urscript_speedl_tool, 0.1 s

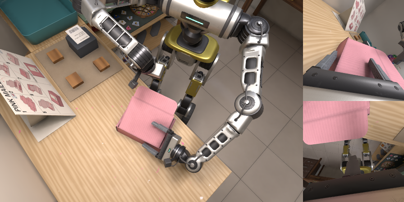R 60 719 461, 29 92 25, -89 16 42, 0. L 51 828 239, -80 21 57, 34 -63 70, 96. Base. Camera 920, 6 90 43, 100 -7 0

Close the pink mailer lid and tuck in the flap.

speedl(in_tool([0.046, -0.109, 0.011, 0.03, -0.72, -0.01]), a=5) # right
rq_move(246) # right
speedl(in_tool([0.000, 0.000, 0.000, 0.00, 0.00, 0.00]), a=5) # left
rq_move(31) # left
set_base([0.000, 0.000, 0.00])
